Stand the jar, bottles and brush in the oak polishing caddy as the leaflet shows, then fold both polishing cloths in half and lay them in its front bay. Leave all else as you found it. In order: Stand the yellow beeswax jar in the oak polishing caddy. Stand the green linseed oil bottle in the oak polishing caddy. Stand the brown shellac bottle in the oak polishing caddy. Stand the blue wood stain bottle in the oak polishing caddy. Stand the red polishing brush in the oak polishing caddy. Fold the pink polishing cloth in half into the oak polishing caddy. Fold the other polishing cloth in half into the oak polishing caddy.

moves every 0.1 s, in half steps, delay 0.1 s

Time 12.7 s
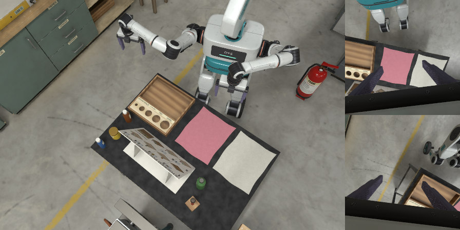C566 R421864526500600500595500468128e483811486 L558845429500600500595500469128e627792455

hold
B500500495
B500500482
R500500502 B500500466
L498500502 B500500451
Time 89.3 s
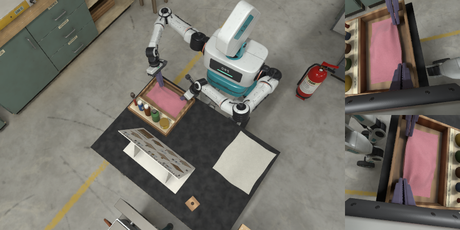C566 R462918493517593466439483423003e472856588 L494918467457589514561517577002e570837403

R500500500500500500519 L500500498500500500520
hold
hold
hold
hold
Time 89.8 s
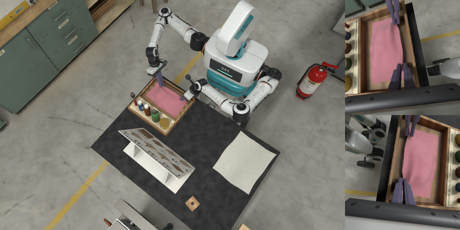C566 R462918493517593466439483422015e472856588 L494918467457589514561517577019e571837403

hold
R500492500 L500492500
R500480500 L500480500502500498500
R500460500502500498500 L500460498505500497500
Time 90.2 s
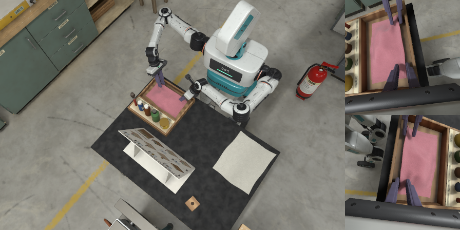C566 R461917493517593466439483423022e472856588 L494916467457589514561517577022e571836403

R502436498505500495500 L501436496505500497500
R515430483505500495524 L515432483505500497523
R536444460505500497500 L536444462505500497500
R554466441505500497500 L554466441505500497500
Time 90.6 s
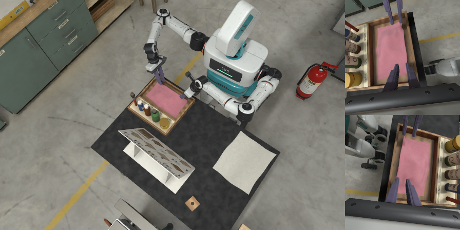C566 R464903490519593469438487422022e468855584 L497903464459590517561513578022e575832401

R564488430503500494500 L564488428503500496500
R569500425 L569502425e592506456
R569502425499500496500 L571504426502500498500e596508463
R571502426497500493500 L569504425503500496500
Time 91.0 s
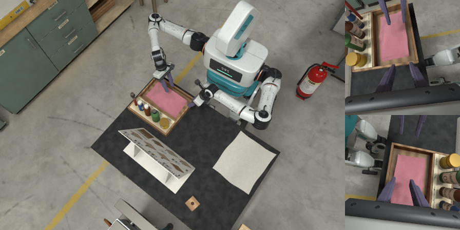C566 R478901474522593471438490422046e456850570 L511900448460590519561511578045e594831390

R569502423 L569504425
R569502423499500496500e466472400 L569504423501502496500
R569502423499500496500e474468396 L571504424
R569502423497500495500e485472394 L569504425502500498500
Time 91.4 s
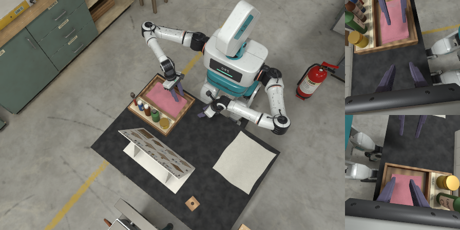C566 R493901457525592471438492422046e447844549 L526901431462590520562508578045e617835384

R569502425497500495500 L569504425503500496500
R569502425499500494500 L569504423
R567502423 L569504425503500496500
R569502423497500495500 L569502425e575510522
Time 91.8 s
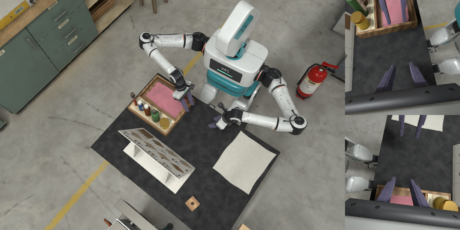C566 R509902441528591471438494422046e445839524 L542902414463590522562506578045e639840385

R569500423497500495500 L569502423500500498500e569506525
R567500423499500496500 L569502425500500498500
R567502423499500496500e537496409 L569504425503500496500
R567502423497500495500e544496415 L569504423
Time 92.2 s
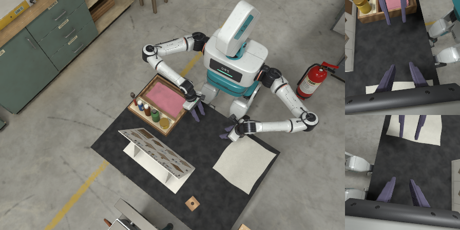C566 R525902423531591471438496422046e450837500 L557902397464590524562504578045e655843391

R567502423497502495500e547498421 L569504423
R567502423497502495500 L569504425501502496500
R567502423497500495500 L569504425
R565502423499500496500 L569502423500500498500
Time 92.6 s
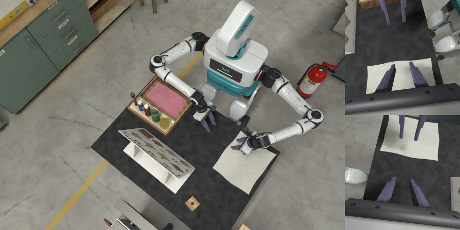C566 R540903407534589470437498422046e461837481 L573903380466590525563502578045e663845395

R565500423499500496500 L569502423502500498500
R567504423497502495500 L569506425
R565510423497502495500 L567512425501500496500
R560518426497500495500 L564520428
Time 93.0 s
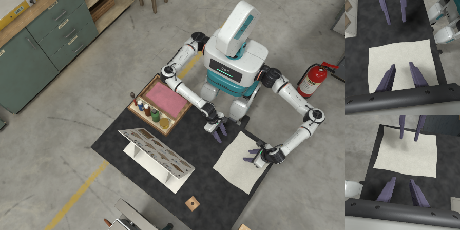C566 R556904390537588470437500422046e477840466 L588904363466590527563501578045e665847397

R555530431 L557530435e487502492
R543532445496502499500 L546532449e487500492
R525524464496502499500 L530526467
R510514479496500499500 L513514482
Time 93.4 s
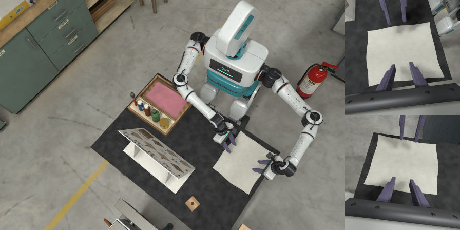C566 R568910377539587470437501422046e493846456 L600910350467590527563500578045e663847395

hold
hold
L500500500
hold
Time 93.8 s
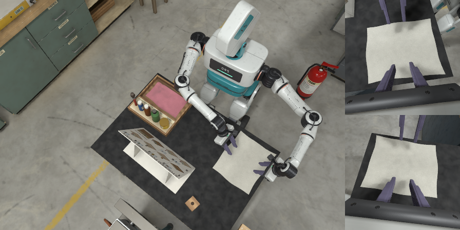C566 R568911375539587469437500422046e495848455 L601911348467591527563500578045e662848394

hold
R500510500 L500510500
R500520498 L502520500
R500534498 L502534500
R500542500 L500542498
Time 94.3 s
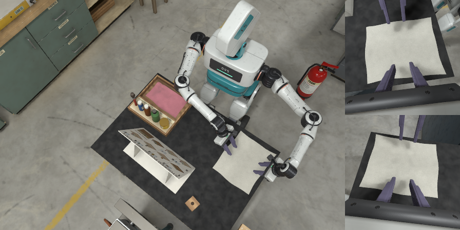C566 R568913375539587468437500422046e496849455 L601913348467591527563500578045e662848394

R500536500 L500536498
R500526498 L500526500
R500518500 L500518500
R500514500 L500512500
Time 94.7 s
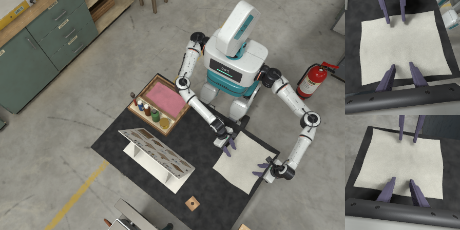C566 R568921375539587469437500422046e496853455 L601921348467591527563500578045e661851394

L500506500
hold
R500504500
R500504500500502500490 L500504500500500500490
R500504500500502500490 L500504500500500500490
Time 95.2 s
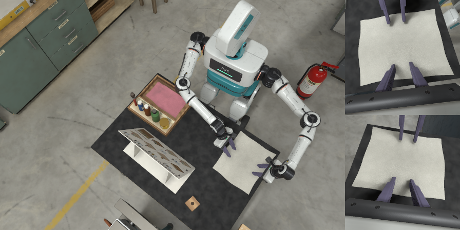C566 R568922375539586468437500422046e496854455 L601922348467591526563500578045e661851394

R500504500500500500490 L500504500500500500490
hold
L500506500500500500490
R498504500502500502490 L500504500502500500490
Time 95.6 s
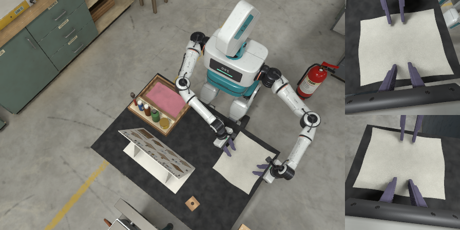C566 R568922375539586468437500423036e496854455 L601922348467591526563500578036e661851394

R498504498502500502490 L500504500502500498490
R498504498500500500490 L500506500500500498490
R498504500500500500490 L502506500500500500490
R498504500500500500492 L502504500500500500490
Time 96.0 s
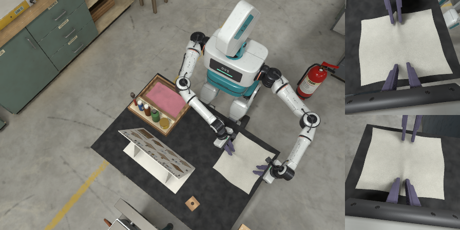C566 R568922375539586468437500423017e496854455 L601922348467591527563500578026e661851394

L502506500500500498490
L502506500500500498493
hold
hold
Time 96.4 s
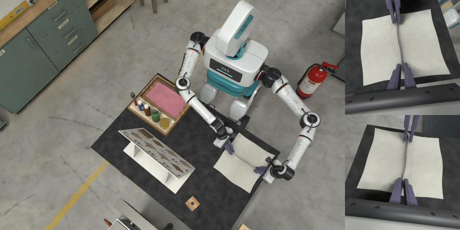C566 R568922375539586468437500423009e496854455 L601922348467591527563500578011e661851394

R498502500502500502495 L502504500500500500495
R498500500 L502502500500500500495
R500498500500500500500 L502498500
R500494500 L502496500
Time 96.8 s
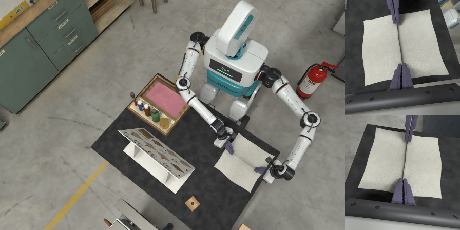C566 R568922375539587469437500422002e496854455 L601922348467590527563500578003e661851394

L500496500
hold
hold
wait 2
R500488500 L500488500
